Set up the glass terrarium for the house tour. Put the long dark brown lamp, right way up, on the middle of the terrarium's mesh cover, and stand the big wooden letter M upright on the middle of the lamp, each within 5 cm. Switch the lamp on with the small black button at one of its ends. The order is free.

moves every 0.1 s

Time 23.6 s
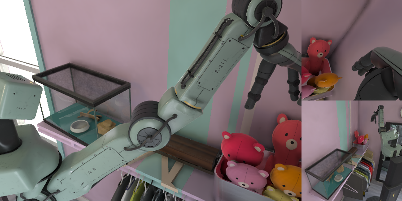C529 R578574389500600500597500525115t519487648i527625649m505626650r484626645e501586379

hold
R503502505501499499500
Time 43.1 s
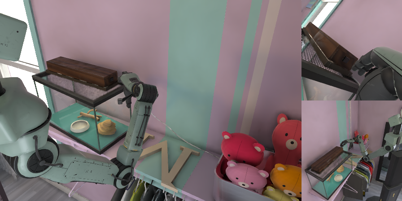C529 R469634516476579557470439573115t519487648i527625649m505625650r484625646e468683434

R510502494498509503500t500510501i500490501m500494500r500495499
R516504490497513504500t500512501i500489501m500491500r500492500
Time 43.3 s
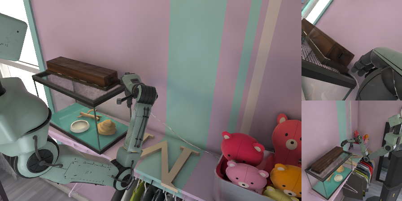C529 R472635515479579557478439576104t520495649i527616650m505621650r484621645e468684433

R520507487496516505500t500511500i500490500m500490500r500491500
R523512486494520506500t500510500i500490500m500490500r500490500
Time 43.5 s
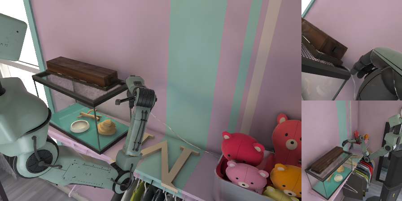C529 R477637512483581557491441581090t520503649i527610650m505614650r484615645e468686430

R525515486493523507500t500510500i500490500m500490500r500490500
R526519486493524507500t500506500i500495500m500489500r500490500
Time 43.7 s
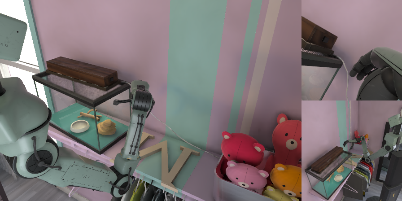C529 R481640509487582556505445583081t520507649i527605650m505609650r484610645e467688428

R526523487492524507500t500504500i500495500m500490500r500489500
R526526488492524507500t500503500i500496500m500495500r500495500
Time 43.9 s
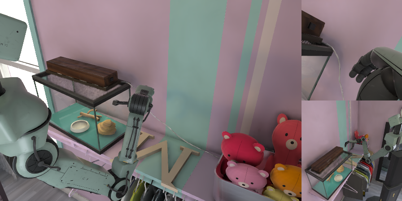C529 R489646506493585552528452583071t520510649i527601650m505601650r484601645e465691426

R525528489492524507500t500503500m500497500r500496500
R524529489492524506500t500503500i500498500
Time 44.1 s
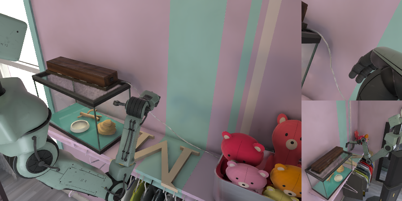C529 R495652503497588548545458579068t520512649i527599650m505600650r484600645e462693424

R523531489491524506500t501513499i500492499m500495499
R522532490491524507500t500501500i500499500m500499500
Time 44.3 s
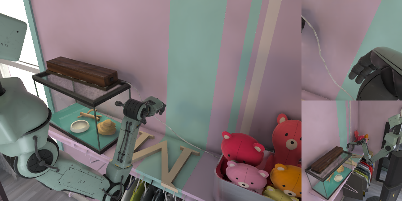C529 R500659500500591542561466572058t520519648i527595649m505597649r484599645e459695423

R522533491491525507500i500502500
R522533492491525506500
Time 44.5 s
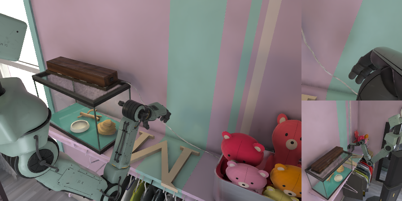C529 R505667498502593537575474560064t520515649i527598650m505598650r484599645e456696423

R521535492491524506500
R519535492491524506500
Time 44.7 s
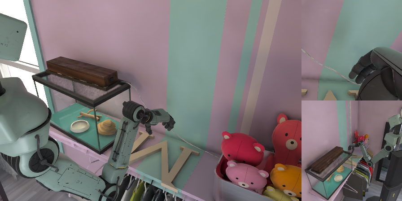C529 R510674496504595530586482547065t519514649i527599650m505598650r484599645e453697423

R518535493491524506500
R516535494491524506500
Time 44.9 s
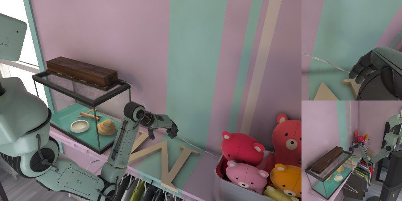C529 R513680494504597525593487536065t519514649i527599650m505598650r484599645e452697424

R514535495491524506500
R511532496492521505500
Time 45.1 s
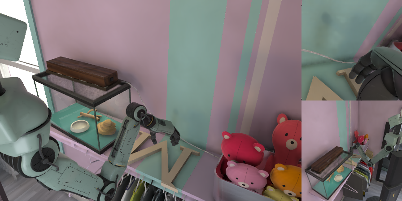C529 R516690493502599517599495515065t519514649i527599650m505598650r484599645e451697425

R509527497493518504500
R506521498494514503500
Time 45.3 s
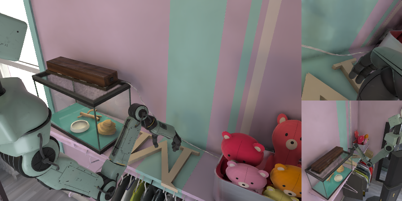C529 R518695492501599512600499502065t519514649i527599650m505598650r484599645e451696427

R504515499496510502500
R501508499497505501500
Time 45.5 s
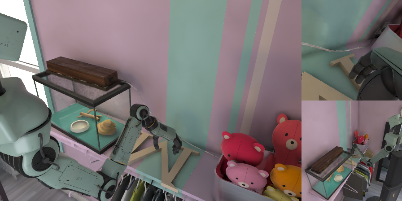C529 R519698491500600509600500496065t519514649i527599650m505598650r484599645e451696428

R500502500499502500500
hold
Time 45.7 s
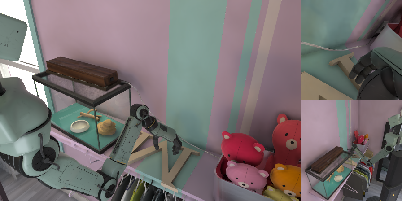C529 R519698491500600509600500495065t519514649i527599650m505598650r484599645e451696428

hold
R499509499t500502500i500498500m500498500r500498500
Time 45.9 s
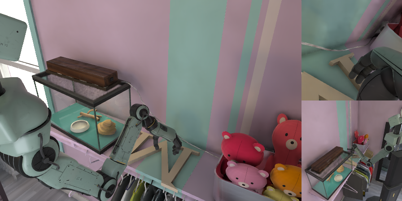C529 R519699491501600509600500495065t519514649i527599650m505598650r484599645e451696428

R498518498t500505500i500495500m500495500r500495500
R498521498i500495500r500495500
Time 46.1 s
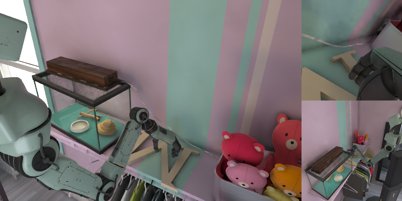C529 R518702491500600509600500495061t520516649i527596650m505596650r484597645e449697426

R499520499t500504500i500495500m500495500r500495500
R499517499t500504500i500495500m500495500r500495500
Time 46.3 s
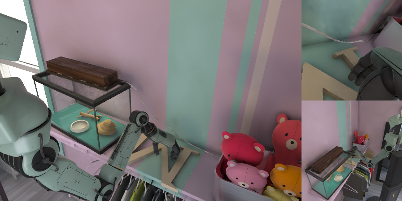C529 R518707491500600509600500495055t520519649i527593650m505593650r484594645e448699424

R500512500t500504500i500495500m500495500r500495500
R500507500t500504500i500495500m500495500r500495500
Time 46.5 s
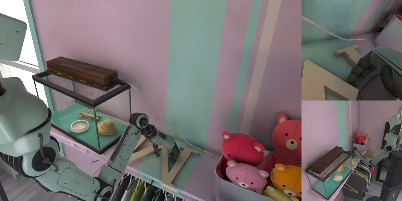C529 R518709491500600509600500495049t520521649i527590650m505589650r484590645e447699423

R500504500t500504500i500496500m500495500r500495500
Rt500504500i500496500m500495500r500495500
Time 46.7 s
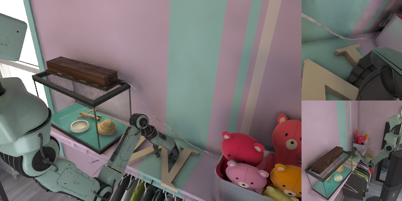C529 R518710491501600509600500495044t520523649i527587650m505586650r484587645e447700423

Rt500504500i500496500m500495500r500495500
Rt500505500i500496500m500495500r500495500
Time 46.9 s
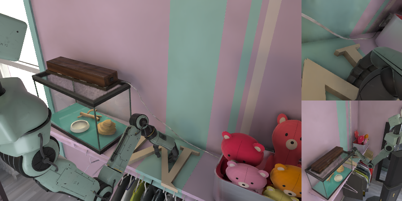C529 R518710491501600509600500495037t520526649i527584650m505582650r484583645e447700423

Rt500505500i500496500m500495500r500495500
Rt500505500i500496500m500495500r500495500
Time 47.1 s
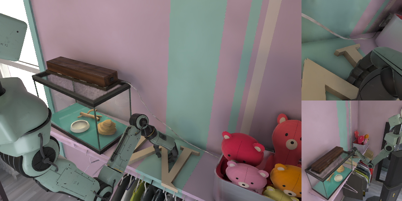C529 R518710491501600509600500495031t520530649i527581650m505579650r484580645e447700423

Rt499505500i500496500m500495500r500495500
Rt499500500i500496500m500501500r500499500
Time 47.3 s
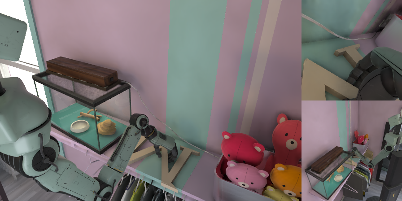C529 R518710491501600509600500495028t520531649i527578650m505578650r484578646e447700423

Ri500496500r500501500
Ri500499500
Rt501516496i500494498m500494498r500497499
Rt503530491i500486495m500490497r500496499
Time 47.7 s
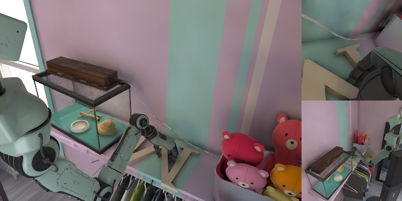C529 R518710491501600509600500495027t519531649i527577650m505579650r484579646e447700423

Rt504539486i500480493m500488496r500494498
hold
R500499499t504537486i499480493
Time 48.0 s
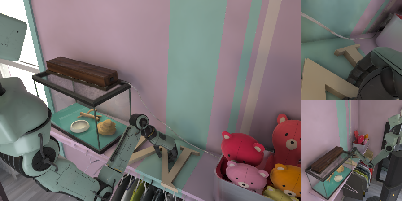C529 R518711491501600509600500495024t520533649i528576649m505578650r484578645e447700423

R500496498500500500500
R498492497
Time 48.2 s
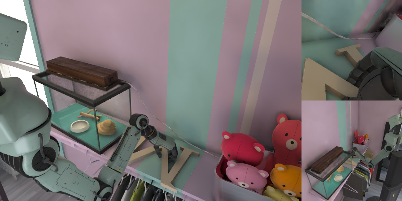C529 R518710490500600509600500495024t520534649i527577650m505577650r483578645e447700422

R496492494
R494494490
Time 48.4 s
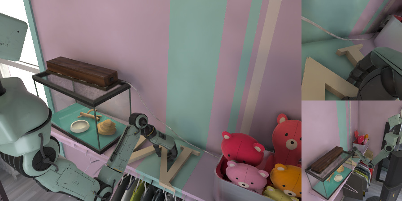C529 R517709489501600509600500495024t521533649i527577650m505577649r483577645e446700422

R492494486500498500500
R490493483500496500500
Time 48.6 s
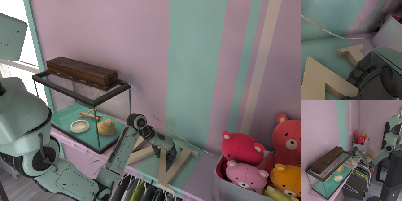C529 R516708487501600509600499496024t521533649i527577650m505577649r483577645e445701420

R490490483500494501500
R492487486500492501500
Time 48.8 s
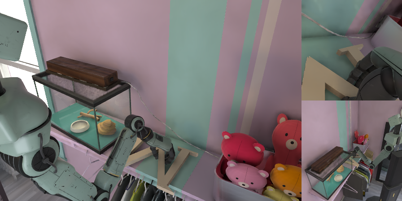C529 R513706483501600509600499501024t521533649i527577650m505577649r483576645e444702417

R496491492
Rt501537485
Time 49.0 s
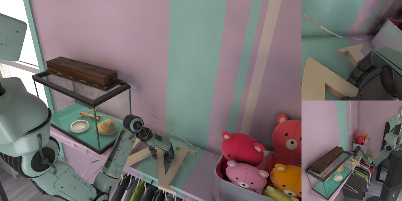C529 R512704481500600509600499505024t521533649i527577649m505577649r483576645e444703416

R500499500
hold
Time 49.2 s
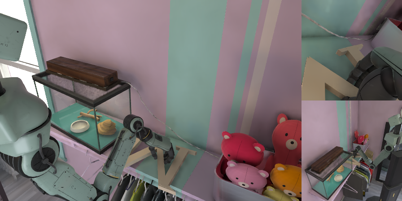C529 R512704481500600509600499505024t521533649i527577650m505577649r483576645e444703416

R499497500499499500500
R497490498499498497500
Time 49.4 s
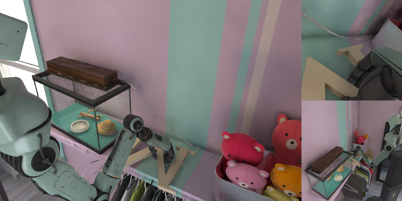C529 R512703481500600508600499506024t521533649i527577650m505577649r483576645e444703417

R495482497499497493500
R492473496498495488500
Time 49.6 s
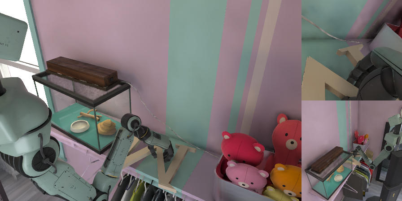C529 R512700480506600508599494508024t521533649i527577650m505577649r483576645e443703417

R490465495497493484500
R488458495496492482500
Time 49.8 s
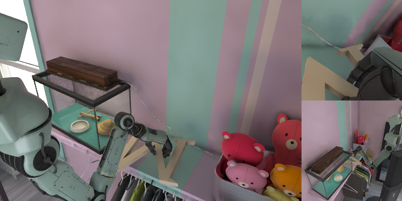C529 R510694479514599507598485512024t521533649i527577650m505577649r483576645e440704416

R487453496495490480500
R486450498494489479500
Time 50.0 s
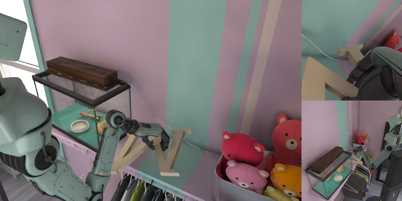C529 R508681478533594505592467522024t521533649i527577650m505577649r483576645e437704417

R486449501494489479500
R485446505492488480500t500537486m501489496
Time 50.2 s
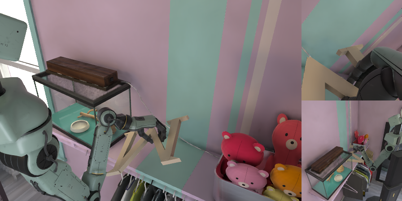C529 R505670478548588504583454531024t521533649i527577650m505577649r483576645e435704418

R484444507491488481500
R482444509490488482500
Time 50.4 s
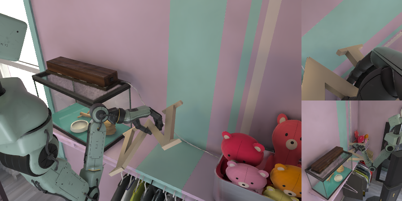C529 R503660479557582503575446539024t520533649i527577650m505577649r483576645e434703422

R480444511489488483500
R478444513488488484500
